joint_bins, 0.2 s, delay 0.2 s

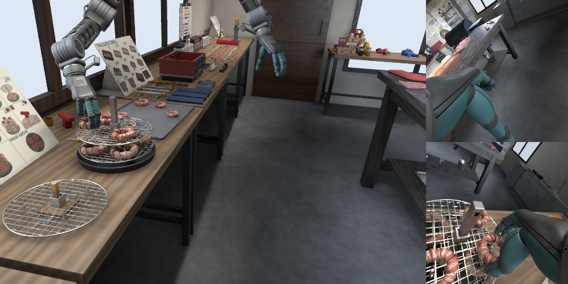R joints 12 41 15 51 60 -50 -41, 493 -671 1002, 0 1 -100, 100 -8 0, 59, tips 15 9 124, 25 82 125, 6 83 125, -10 43 56. L joints 33 18 -53 94 8 -78 53, 562 44 1103, 0 0 -100, -100 0 0, 96, tips 15 12 123, 21 -106 124, 4 -106 125, -13 -107 122. Torso joints 637. Base. Camera 1441 -964 1368, -70 58 -42, 62 78 5

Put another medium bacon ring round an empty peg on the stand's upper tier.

130 127 128 124 129 130 125 117 128 128 128 128 128 128 128 128 128 128 128 128 128 128 128 128 128 128 128 255 128 128 128 128 128 128 128 128 128 128 128 128 128 128 128 128
